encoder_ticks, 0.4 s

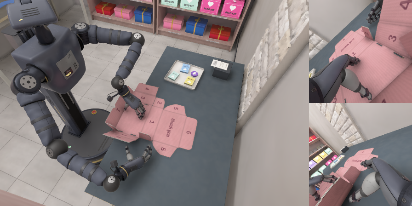R joints 43 31 -23 49 114 -77 -12, 616 -212 64, -34 88 -32, 93 36 1, 96, tips 15 -12 123, 21 105 125, 4 107 125, -12 108 121, -28 103 103. L joints 83 24 -105 113 39 -72 94, 483 0 22, -3 -5 -100, -99 16 2, 96, tips 15 12 123, 21 -106 124, 4 -106 125, -13 -107 122, -28 -104 102. Torso joints 640. Base. Camera 834 -561 987, -21 57 -80, 93 36 1
2537,2400,1786,2604,3342,1171,1917,96,15,-12,123,21,105,125,4,107,125,-12,108,121,-28,103,103,2993,2319,849,3333,2497,1229,3122,96,15,12,123,21,-106,124,4,-106,125,-13,-107,122,-28,-104,102,640,0,0,2048

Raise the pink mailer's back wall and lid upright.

2549,2379,1781,2561,3342,1166,1922,96,15,-12,123,21,105,124,4,107,125,-12,108,121,-28,105,102,2984,2317,846,3325,2489,1236,3120,96,15,13,123,21,-106,124,4,-106,125,-13,-107,122,-28,-104,102,640,0,0,2048
